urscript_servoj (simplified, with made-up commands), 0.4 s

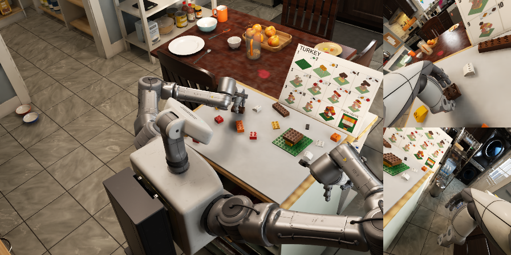R joints 104 87 -100 130 -113 59 -105, 503 -258 156, 0 0 -100, 100 0 0, 74, tips 11 6 134, 25 96 135, 7 96 135, -11 43 71. L joints 47 73 -59 112 40 -75 88, 657 419 37, 0 0 -100, -86 -51 0, 43, tips 14 -21 134, 26 -80 135, 7 -81 135, -11 -43 71. Torso joints 710. Base. Camera -313 -732 1291, 38 64 -67, 80 -59 -11
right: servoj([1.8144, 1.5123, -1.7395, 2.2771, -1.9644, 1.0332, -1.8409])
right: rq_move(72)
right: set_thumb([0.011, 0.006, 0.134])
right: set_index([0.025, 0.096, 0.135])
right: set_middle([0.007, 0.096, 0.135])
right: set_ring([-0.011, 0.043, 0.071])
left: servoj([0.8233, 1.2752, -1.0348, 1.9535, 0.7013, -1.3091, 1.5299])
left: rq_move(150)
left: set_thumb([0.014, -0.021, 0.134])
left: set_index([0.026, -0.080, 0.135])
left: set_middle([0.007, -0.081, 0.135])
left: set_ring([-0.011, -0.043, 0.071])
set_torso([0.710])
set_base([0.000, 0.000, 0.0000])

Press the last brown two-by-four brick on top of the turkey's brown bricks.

right: rq_move(71)
right: set_thumb([0.012, 0.005, 0.134])
right: set_index([0.026, 0.096, 0.135])
right: set_ring([-0.011, 0.044, 0.071])
left: servoj([0.8179, 1.2722, -1.0364, 1.9520, 0.6937, -1.3064, 1.5338])
left: rq_move(219)
left: set_thumb([0.015, -0.031, 0.133])
left: set_index([0.025, -0.069, 0.135])
left: set_middle([0.007, -0.068, 0.135])
